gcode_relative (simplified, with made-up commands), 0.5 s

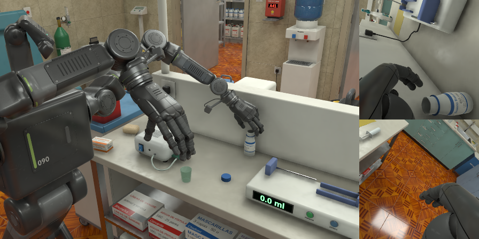R 472 39 393, 0 0 -100, 100 0 0, 96, tips 15 -12 123, 21 106 124, 4 106 125, -13 107 122, -28 104 102. L 358 701 122, 11 47 -88, -97 24 0, 64, tips 15 -9 124, 23 -87 125, 6 -90 125, -10 -40 66, -21 -39 59. Camera 893 -465 750, -55 72 -42, 80 60 -3

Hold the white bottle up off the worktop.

T2 G91 G1 X-0.1 Y3.7 Z-11.9 A0.0 B0.0 C0.0 S45.6
T2 M100 (thumb) 0.0 -0.4 0.0
T2 M100 (index) 0.0 7.2 0.1
T2 M100 (middle) 0.0 6.8 -0.9
